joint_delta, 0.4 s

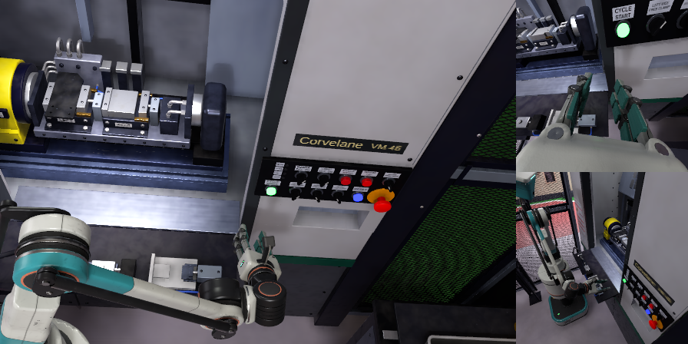R joints 84 20 133 59 90 -66, 304 -497 247, 85 10 -51, -10 -93 -34, 44. Torso joints 22. Camera -325 -361 1424, 58 -11 -81, 0 -99 13

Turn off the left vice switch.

R514599536668481535497
